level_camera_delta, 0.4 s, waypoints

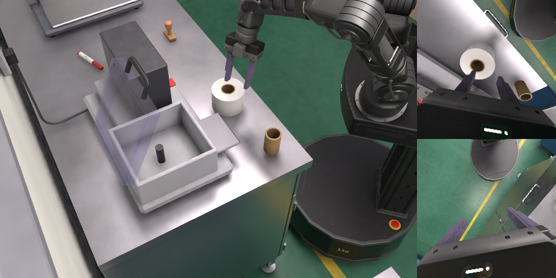R 256 915 1406, 0 100 0, -28 0 -96, 110. L 67 1005 1024, -16 96 -25, 85 0 -52, 58. Camera 1133, -2 79 62, 100 2 0

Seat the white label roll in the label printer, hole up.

R500500500 L499546500500500500500
